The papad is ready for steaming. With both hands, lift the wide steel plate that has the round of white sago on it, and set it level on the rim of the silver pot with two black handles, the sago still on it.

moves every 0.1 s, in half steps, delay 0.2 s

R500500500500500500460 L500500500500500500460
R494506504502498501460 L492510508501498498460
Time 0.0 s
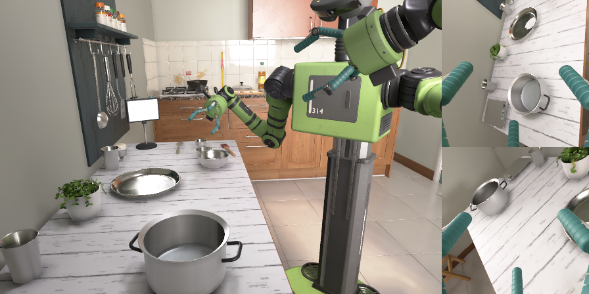C517 R480555517461531413408496540102e555583561 L538509388438547563578531554102e622529370

R484514513507496505460 L482528523502494496460
R468526524512494507460 L467552543503488493460
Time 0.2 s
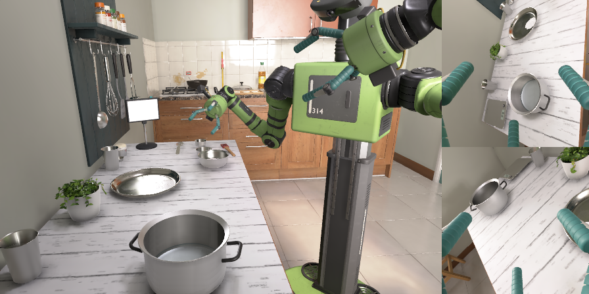C517 R480555517461531413408496539089e555583561 L538509388438547563578531554087e622529370

R454536533517492511465 L451572560505482489467
R446542540521490513500 L441586573504480486500
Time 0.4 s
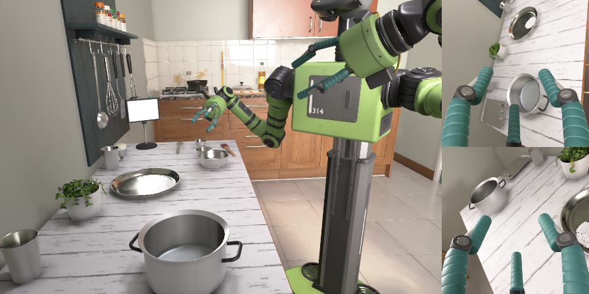C517 R478556518462533414408493538049e553582562 L536512391437548562577530556047e622531370

R442544545522488516500 L438592580504478486500
R441544549522488514500 L439594583505478487500
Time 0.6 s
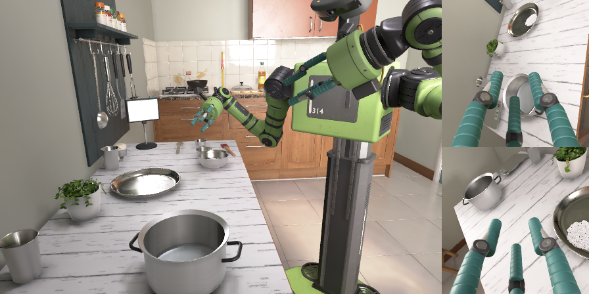C517 R474560521463536414407488535030e550581563 L532519397436549558575526561030e622535370

R441544549524488514500 L439596583505476487500
R440544551524490514500 L439594583506476485500
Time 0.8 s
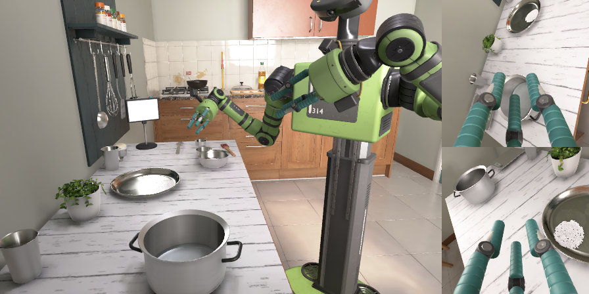C517 R469563525465540415406482530030e547580565 L526527403434552555572522566030e621538371

R440544551524490514500 L439594585506476485500
R440542551524490516500 L439594585506478485500
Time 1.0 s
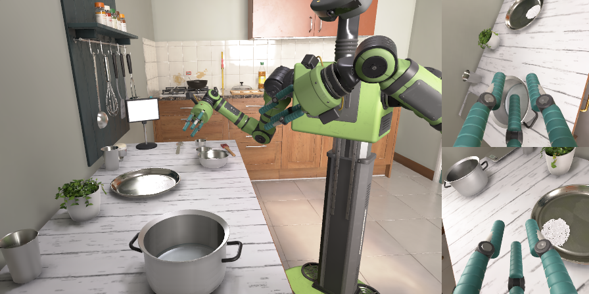C517 R464567529466544417406476526030e543578567 L521534410433553551568518571030e619541372

R440542551524488516500 L439596585504478486500
R442542551524488516500 L439594583504476486500
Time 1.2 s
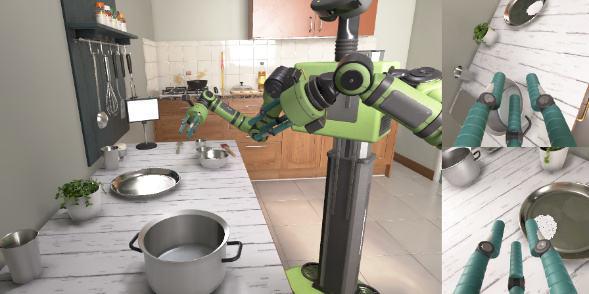C517 R459570533466548419407471521030e539576568 L516542417432555548564514575030e615543374

R442542551522488514500 L439596583504476486500
R442542551522490514500 L437594582506476485500
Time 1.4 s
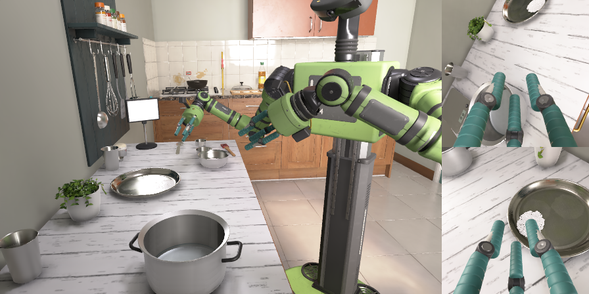C517 R455574538467551421408465515030e535574569 L511550424431558544560511579030e610546376

R440542551524490514500 L437596582506476485500
R440544551524490516500 L437596582506476485500
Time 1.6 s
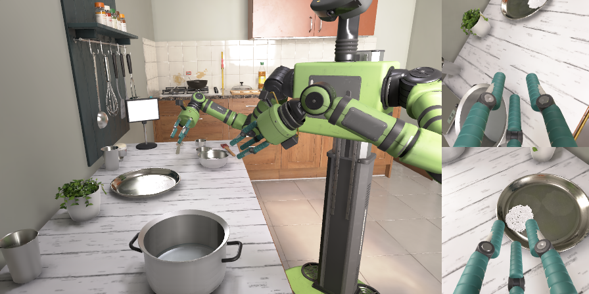C517 R450577542468555423409461510030e532571571 L506558430431560541555507583030e604549379

R439544548524490516500 L437596582504476486500
R440548546524490516500 L437596582504476486500
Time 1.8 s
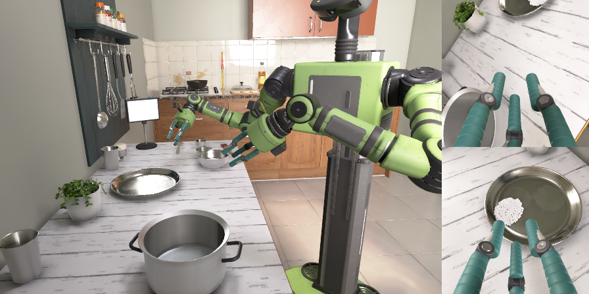C517 R445581546468558425410456504030e528568571 L501565437431562537550503587030e598553383

R438548544524490514500 L436598580504476486500
R440552540524488514500 L435600577504476484500
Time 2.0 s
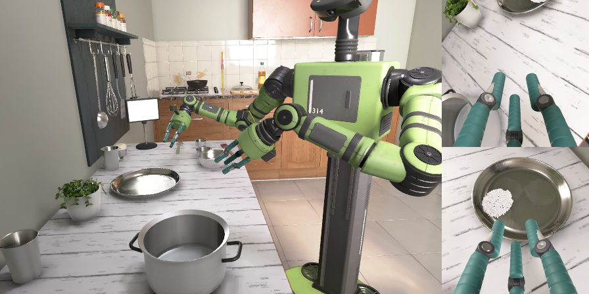C517 R440585550467561428412452499030e524566572 L496573444431564534544500590030e592557389

R440554534524488514500 L434600574504476484500
R446556525522490514500 L437596567504476486500
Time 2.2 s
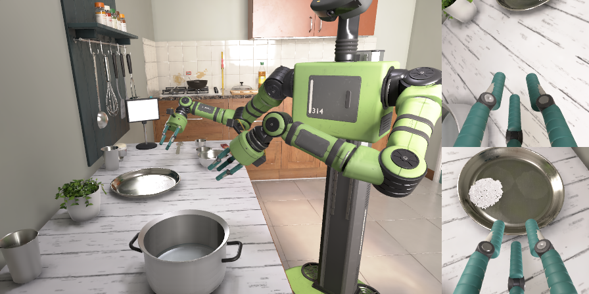C517 R435589553467565431414449493030e519563571 L491581450432567530538497592030e587560396

R453554513521492513500 L443588559503480488500
R464548502517492511500 L452574543502482490500
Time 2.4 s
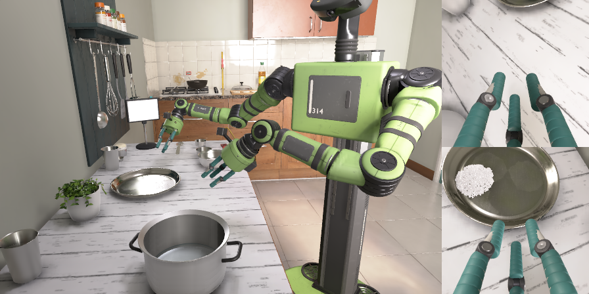C517 R430593555467568434417446486030e515560570 L485589456433569527532494595030e581563404

R475538492513494510500 L462558528501486492500
R484524491 L474540515
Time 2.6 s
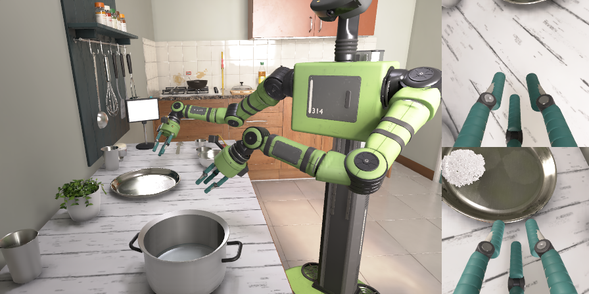C517 R427598556466570437419444482030e512560569 L481596461434571524527493596030e578565410

hold
R499504497502500501500 L495510502501498498500
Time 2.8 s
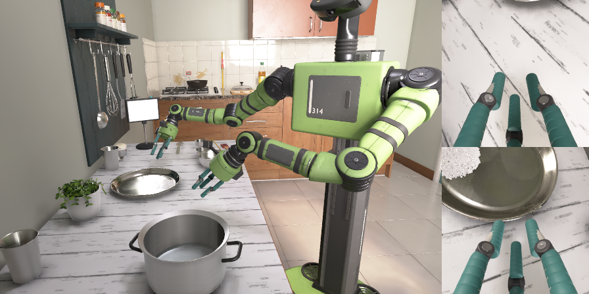C517 R425600555465571438421443479030e511560568 L479599462434572522524492597030e576565414

hold
hold
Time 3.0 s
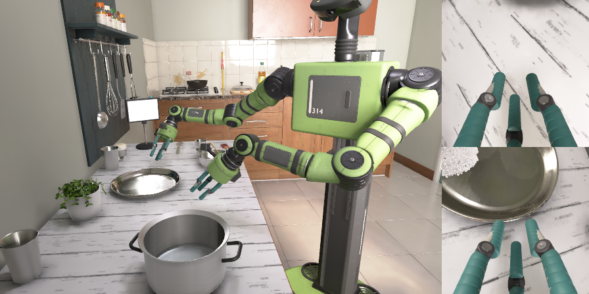C517 R425601555465571439421443478030e511560568 L478601463435572522523492597030e576565415

R500500500
R497506497500500500494
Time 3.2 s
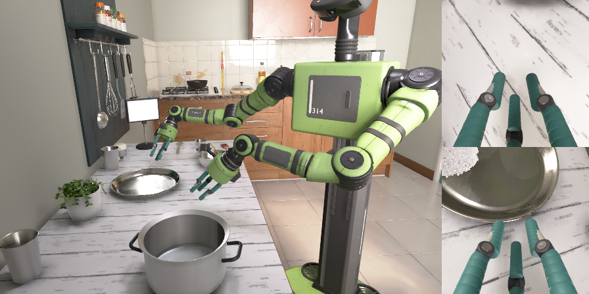C517 R425601555465571439421443478030e511560568 L478601463435573522523492597030e575565415

R488524482
R479542467
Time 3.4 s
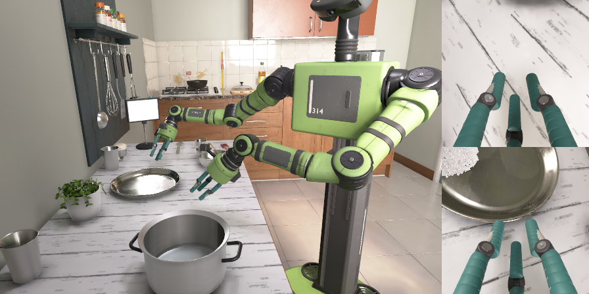C517 R425601555465571439421443478026e511560568 L478601463435573522523492597030e575565415

R476552460e477518467
R476550460
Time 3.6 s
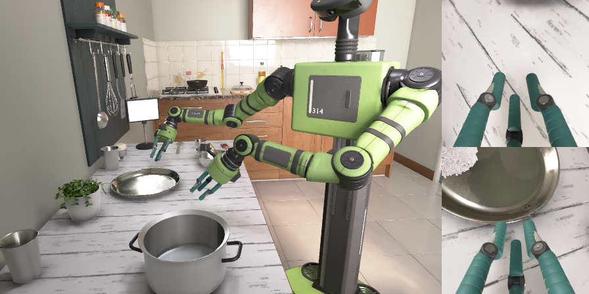C517 R424604552465571439421443478024e510561567 L478601463435573522523492597030e575565415

R483540469
R487528479
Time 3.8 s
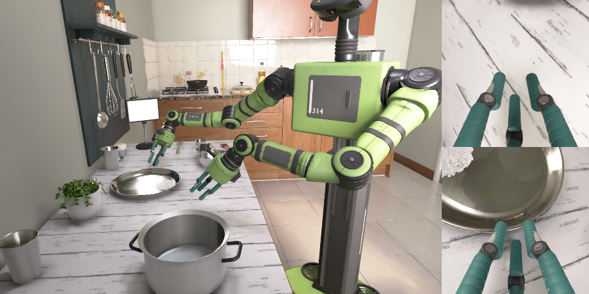C517 R421608549465571439421443478024e508562564 L478601463435573522523492597030e575565415

R494516489
hold
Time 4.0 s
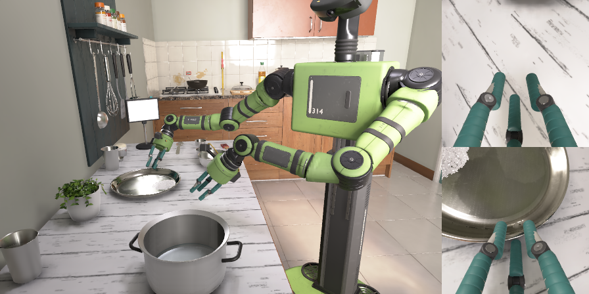C517 R420611547465571439421443478024e507563562 L478601463435573522523492597030e575565415

hold
hold
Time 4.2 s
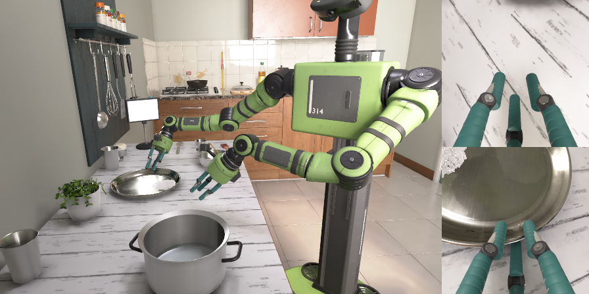C517 R420611546465571439421443478024e506563561 L478601463435573522523492597030e575565415

R499502497500500500476
hold
hold
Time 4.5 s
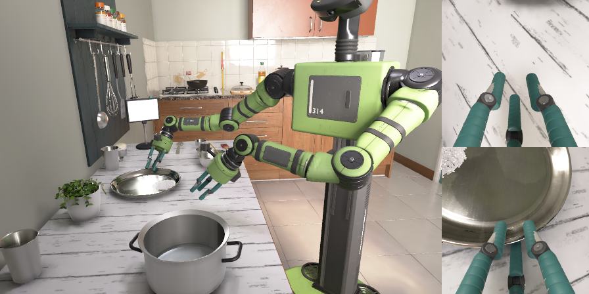C517 R420611546465571439421443478024e506563561 L478601463435573522523492597030e575565415

hold
R501500498
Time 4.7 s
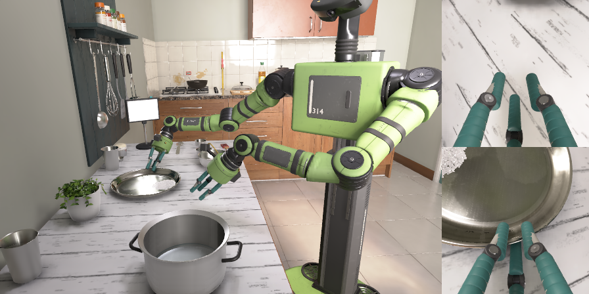C517 R420612546465571439421443478012e506563561 L478601463435573522523492597030e575565415

R510500487501496498500
R521500470501492498500
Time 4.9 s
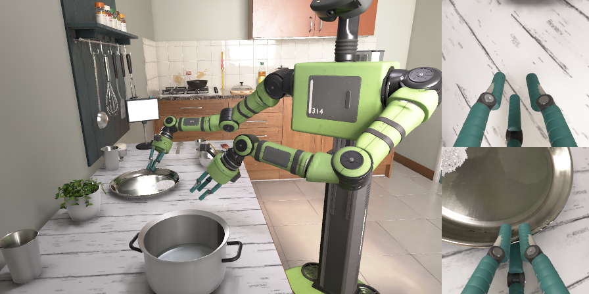C517 R420612546465571439421442478011e506563561 L478601463435573522523492597030e575565415

R539500447501486498500
R552500427501480498500
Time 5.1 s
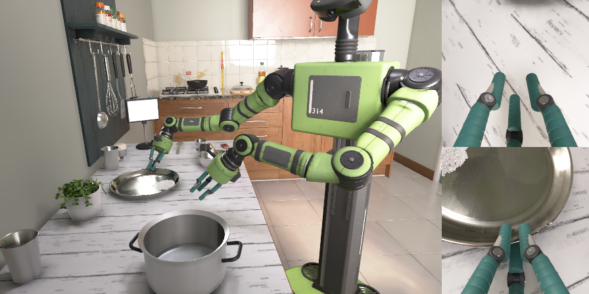C517 R420612545465571438421442478011e508564562 L478601463435573522523492597030e575565415

R561500417501476498500
R562500413500474500500e538532496
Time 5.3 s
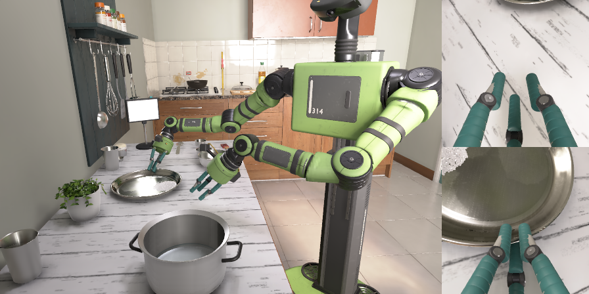C517 R423612541468571437422442475011e511567562 L478601463435573522523492597030e575565415

R557500420500476500500e533528494
R552500428500480500500e525524493
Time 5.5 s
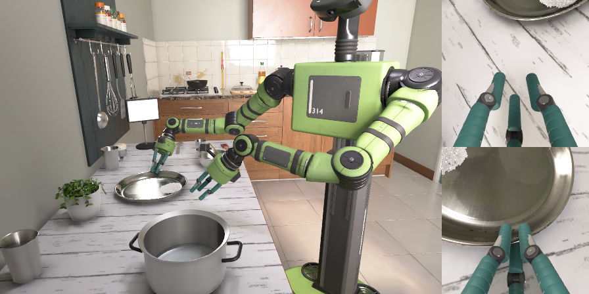C517 R428612534472571436424443470011e515569562 L478601463435573522523492597030e575565415

R538500444500484500500
R530500458500488500500
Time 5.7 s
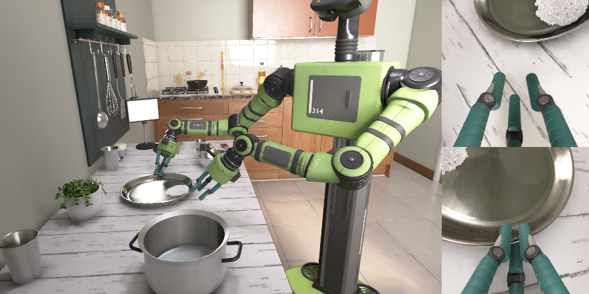C517 R433612527476571434426442465011e517572562 L478601463435573522523492597030e575565415

R519500475
hold
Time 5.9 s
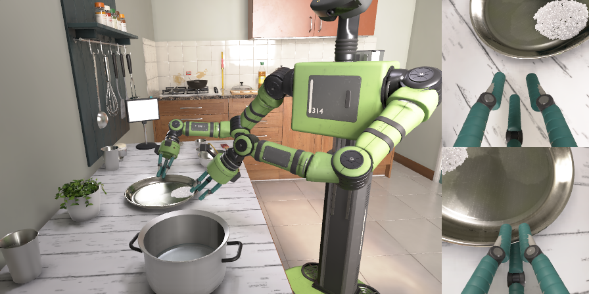C517 R436612523479571433428442462011e518573562 L478601463435573522523492597030e575565415

hold
hold
